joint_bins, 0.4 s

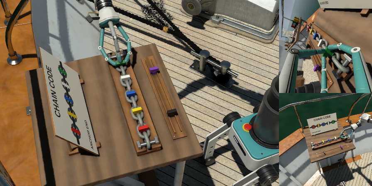R joints 88 60 -91 77 148 -68 97, 630 -227 886, 4 87 -50, -9 -49 -86, 18, tips 0 -7 194, 19 4 197, -20 5 198. Torso joints 285. Base. Camera 882 696 1928, -20 -58 -79, -94 35 -1

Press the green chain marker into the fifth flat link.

123 128 132 122 127 123 124 5 128 127 128 128 128 128 129 127 128 129 128 128 128
